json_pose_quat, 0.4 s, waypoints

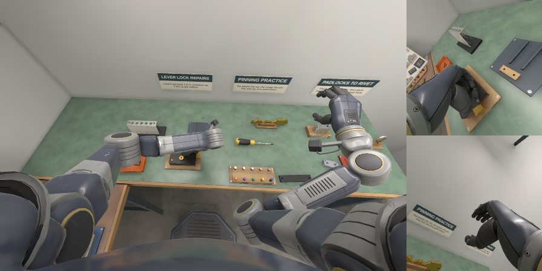R 479 -358 354, 77 -4 -64, 64 -3 77, 50, tips 15 14 124, 21 79 126, 4 79 125, -12 80 122, -28 82 109. L 446 83 34, 0 0 -100, -30 -95 1, 0, tips 17 -37 106, 18 -58 107, 7 -43 74, -10 -40 66, -21 -39 59. Base. Head 3 58. Camera 102 4 739, 53 3 -85, 5 -100 0
{"right": {"position": [0.479, -0.358, 0.354], "rotation": [0.308, 0.658, 0.623, 0.290], "gripper": 0.050, "thumb": [0.015, 0.014, 0.124], "index": [0.021, 0.079, 0.126], "middle": [0.004, 0.079, 0.125], "ring": [-0.012, 0.080, 0.122], "little": [-0.028, 0.082, 0.109]}, "left": {"position": [0.446, 0.083, 0.034], "rotation": [0.003, 0.988, -0.153, -0.002], "gripper": 0.000, "thumb": [0.017, -0.037, 0.106], "index": [0.018, -0.058, 0.107], "middle": [0.007, -0.043, 0.074], "ring": [-0.010, -0.040, 0.066], "little": [-0.021, -0.039, 0.059]}, "base": [0.000, 0.000, 0.000], "head": [0.055, 1.012]}

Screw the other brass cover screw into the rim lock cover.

{"right": {"position": [0.479, -0.359, 0.354], "index": [0.021, 0.080, 0.126], "little": [-0.027, 0.082, 0.109]}, "left": {"position": [0.449, 0.084, 0.034], "rotation": [0.001, 0.894, -0.449, 0.001], "thumb": [0.018, -0.044, 0.102], "index": [0.021, -0.047, 0.103], "middle": [0.007, -0.043, 0.070], "ring": [-0.010, -0.040, 0.063], "little": [-0.020, -0.039, 0.056]}}
